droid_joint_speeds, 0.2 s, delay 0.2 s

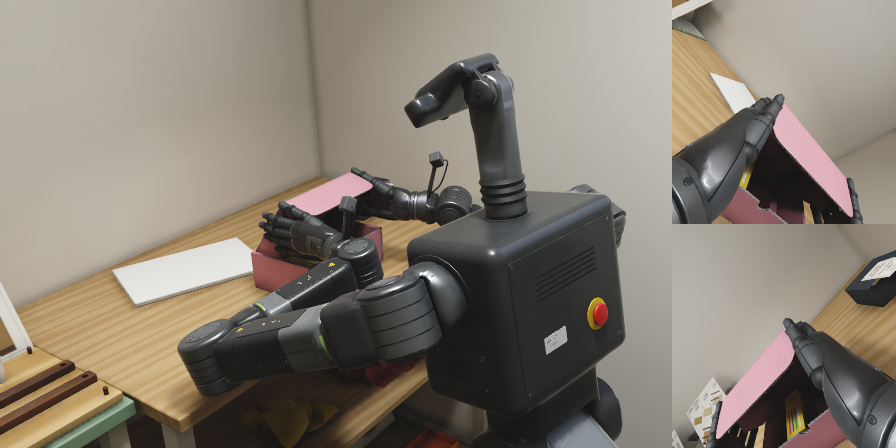R joints 34 33 -16 125 35 -41 102, 547 -109 158, 37 93 1, 93 -37 1, 30, tips 56 104 74, 27 143 97, 4 153 102, -17 146 97, -40 122 85. L joints 76 26 -79 126 -17 -86 168, 533 -22 158, 68 -74 1, -74 -68 -1, 29, tips 55 -104 74, 26 -143 97, 5 -153 102, -17 -145 97, -40 -124 84. Torso joints 179. Base. Camera -603 853 701, 72 -59 -37, -65 -75 -8

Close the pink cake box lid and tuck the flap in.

[0.00, 0.00, 0.00, 0.00, 0.00, 0.00, 0.00, 0.69, 0.006, -0.003, -0.002, 0.000, 0.000, 0.000, 0.000, 0.000, 0.000, 0.001, -0.005, 0.004, 0.000, 0.000, 0.000, 0.00, 0.00, 0.00, 0.00, 0.00, 0.00, 0.00, 0.68, 0.004, 0.003, 0.006, 0.000, 0.000, 0.000, 0.000, 0.000, 0.000, 0.000, 0.000, 0.000, 0.000, 0.000, 0.000, 0.000, 0.000, 0.000, 0.00]
